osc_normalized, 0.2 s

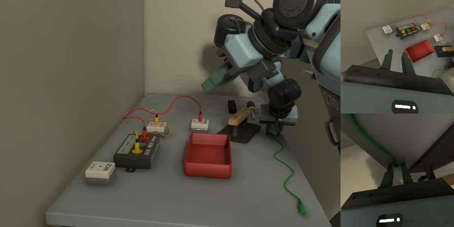R 230 -195 16, -5 -62 -78, 100 -8 0, 23. L 465 283 272, 57 -48 -67, -64 -77 1, 26. Base. Camera 505 908 400, 7 -96 -29, -100 -7 1

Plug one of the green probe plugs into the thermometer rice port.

[0.000, 0.000, 0.000, 0.000, 0.000, 0.000, 1.00, 0.000, 0.000, 0.000, 0.000, 0.000, 0.000, 0.53, 0.000, 0.000, 0.000]
